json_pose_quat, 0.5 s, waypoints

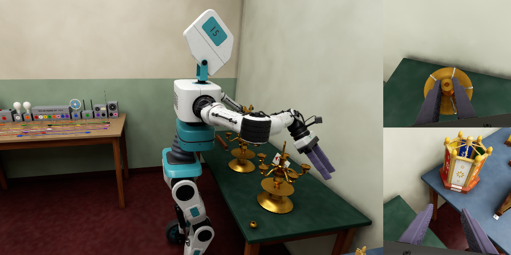R 475 -508 294, 43 -56 -71, -79 -61 0, 59. L 687 532 88, 64 28 -71, 40 -92 0, 23. Base. Camera -197 -1139 741, 18 92 -34, 98 -18 2
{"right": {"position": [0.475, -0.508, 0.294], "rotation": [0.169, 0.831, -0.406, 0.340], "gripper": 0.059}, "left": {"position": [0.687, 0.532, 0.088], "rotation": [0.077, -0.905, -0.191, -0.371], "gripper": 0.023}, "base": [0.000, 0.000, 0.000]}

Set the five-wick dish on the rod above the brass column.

{"right": {"position": [0.473, -0.508, 0.295], "rotation": [0.168, 0.830, -0.407, 0.342]}, "left": {"position": [0.686, 0.533, 0.091], "rotation": [0.078, -0.904, -0.192, -0.374], "gripper": 0.000}, "base": [-0.103, 0.000, 0.009]}
